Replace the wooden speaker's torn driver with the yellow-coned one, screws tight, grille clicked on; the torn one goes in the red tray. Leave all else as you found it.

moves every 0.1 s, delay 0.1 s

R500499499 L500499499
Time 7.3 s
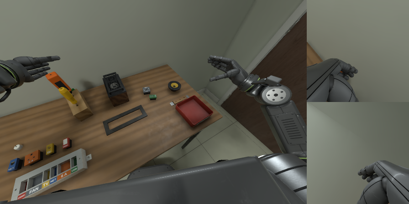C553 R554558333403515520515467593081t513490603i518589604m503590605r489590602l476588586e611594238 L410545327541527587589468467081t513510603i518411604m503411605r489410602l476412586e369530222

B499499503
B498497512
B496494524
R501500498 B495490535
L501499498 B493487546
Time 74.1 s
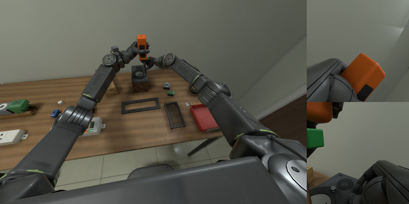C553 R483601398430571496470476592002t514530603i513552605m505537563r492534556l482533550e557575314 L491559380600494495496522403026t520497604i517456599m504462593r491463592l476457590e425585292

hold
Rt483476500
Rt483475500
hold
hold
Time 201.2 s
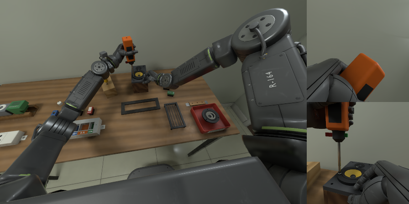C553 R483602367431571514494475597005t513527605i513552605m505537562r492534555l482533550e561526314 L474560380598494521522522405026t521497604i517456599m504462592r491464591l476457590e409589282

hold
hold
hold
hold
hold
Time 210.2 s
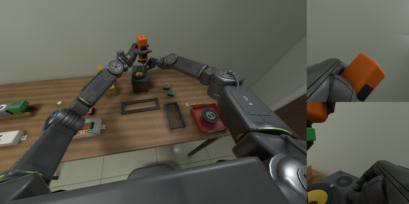C553 R485602397430572496469476592000t519533603i513551606m505537561r492534554l482533549e561564316 L491560382598494521522522405026t520497604i517456599m504462592r491464591l476457590e416586288

hold
hold
hold
hold
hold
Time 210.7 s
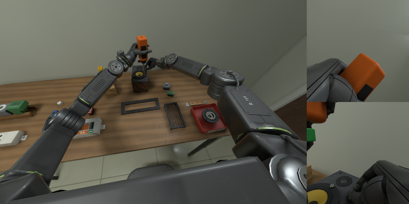C553 R485602397430572496469476592000t519533603i513551606m505537561r492534554l482533549e561564316 L491560381598494521522522405026t520497604i517456599m504462592r491464591l476457590e416586288

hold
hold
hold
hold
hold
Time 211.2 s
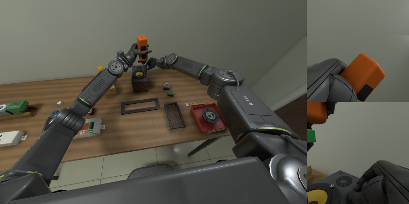C553 R485602397430572495469476592000t519533603i513551606m505537561r492534554l482533549e561564316 L490560381598494521522522405026t520497604i517456599m504462592r491464591l476457590e416586288

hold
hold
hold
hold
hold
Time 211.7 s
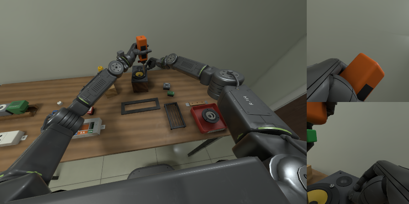C553 R485602397431572496469476592000t519533603i513551606m505537561r492534554l482533549e561564316 L490560382597494523523522405026t521497604i517456599m504462592r491464591l476457590e416585288

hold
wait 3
L501502498e501502499
L501499498e499498500
L501495498e497495501
L501491498e496491503
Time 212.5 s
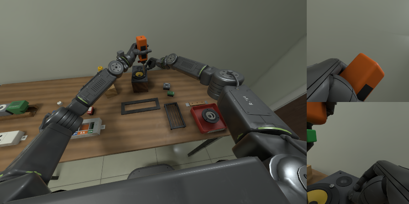C553 R485602397430572495469476592000t519533603i513550606m505537561r492534554l482533549e561564316 L490560382597494523523522405026t520497604i517456599m504462592r491464591l476457590e415584288

R499506499 L502484498e492483505
L502479498e490476506
L502479497500501500500e491477507
Le495485505
hold
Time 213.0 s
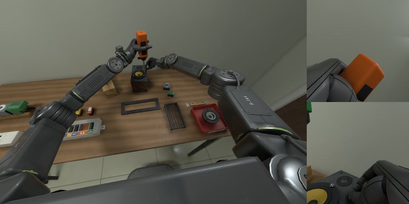C553 R485602397430572496469476592000t519534603i513551606m505537561r492534554l482533549e561564315 L491554381597493522523522405025t519497604i517456599m504462592r491464591l476457590e411577290

hold
hold
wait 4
L501500500
hold
L500500500
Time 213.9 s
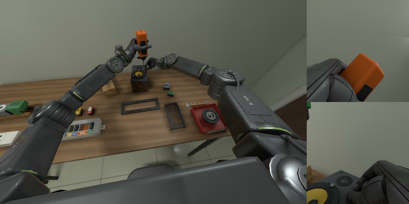C553 R485602397430572496469476592000t519534603i513551606m505537561r492534554l482533549e561564315 L491555381597493521523521405025t519497604i517456599m504462592r491464591l476457590e411577290

L500500500e502502500
Le502502500
Le501501500
Le501500500
hold
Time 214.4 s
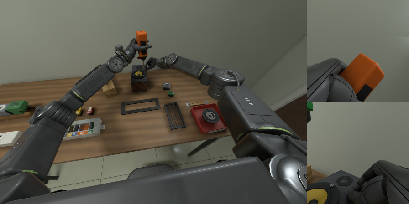C553 R485602397430572496469476592000t519534603i513551606m505537561r492534554l482533549e561564315 L491555381597493522523521405025t519497604i517456599m504462592r491464591l476457590e412577290

hold
R502499499 L500492499
R505492499 L500486499
R509485499 L500486499
R513478499t495494501i500501499m500500501r500500501l500500501
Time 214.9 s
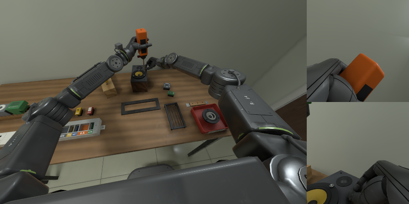C553 R487601396431572495469476592002t515530604i513551606m505537561r492534554l482533549e563562314 L491552381597493522523521405025t519497604i517456599m504462592r491464591l476457590e410571290

R511468498i500501500
R508463498t499499500i500501500m500500501
R503470498
hold
R500494498
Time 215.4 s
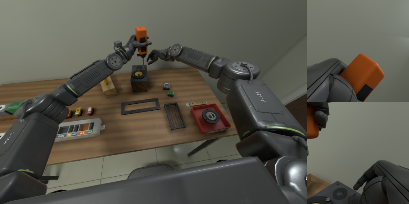C553 R490589396431572495469476592005t513527604i513552605m505537562r492534555l482533550e567555314 L490551381597493522523521405025t519497604i517456599m504462592r491464591l476457590e409570290

hold
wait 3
L500497497
L501497496
L501496496
hold
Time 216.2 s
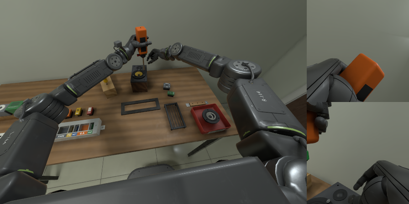C553 R490589396431572495469476592005t513527604i513552605m505537562r492534555l482533550e567555314 L491551381597493522523521405025t519497604i517456599m504462592r491464591l476457590e408568290

L500498497
hold
hold
hold
B500500496
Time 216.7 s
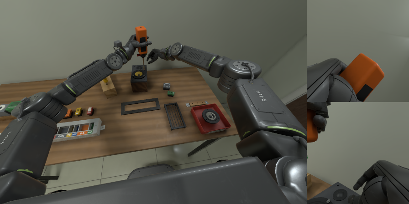C553 R490589396431572495469476592005t513527604i513552605m505537562r492534555l482533550e567555314 L491551381597493522523521405025t519497604i517456599m504462592r491464591l476457590e408568290

B500500483
B499499464
B499499450
B499499444
B499499448
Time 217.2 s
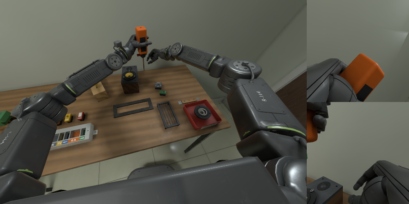C553 R490589396431572495469476592005t513527604i513552605m505537562r492534555l482533550e567555314 L491551381597493521522521405025t519497604i517456599m504462592r491464591l476457590e408568290

B499499461
B499500481
hold
hold
hold
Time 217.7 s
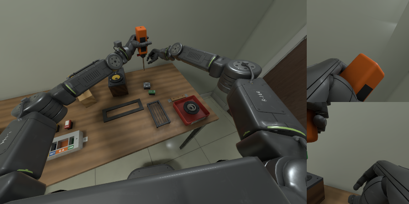C553 R490589396431572495469476592005t513527604i513552605m505537562r492534555l482533550e567555314 L490551381597493522523521405025t519497604i517456599m504462592r491464591l476457590e408568291

hold
hold
hold
hold
R502502486503493497500 L479498495500497500500
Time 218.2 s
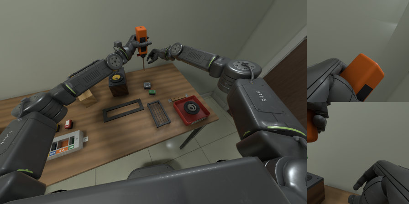C553 R490589396431572495469476592005t513527604i513552605m505537562r492534555l482533550e567555314 L490551381597493522523521405025t519497604i517456599m504462592r491464591l476457590e408568290

R504505474506487495500 L458498494500494500500
R506507465508482493500 L441498492500492500500
R506508462509480492500 L437498491500493500500
R506508462509479492500 L437498492500495500500
R506509462509479492500 L436498493500495501500
